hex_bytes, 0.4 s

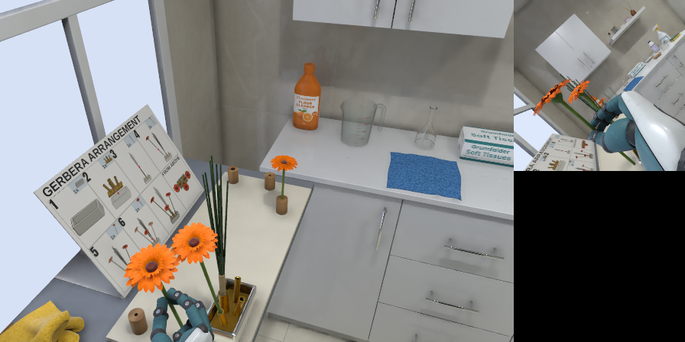R -132 510 397, -42 0 91, 89 -17 42, 1, tips 15 39 125, 24 55 125, 7 55 126, -10 42 56, -22 42 51. Base. Camera 759, 0 57 82, 100 0 0

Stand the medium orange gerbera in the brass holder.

849C2D6EF6A479A8E4FF4800800800800800800800800800800800800800800800800800800
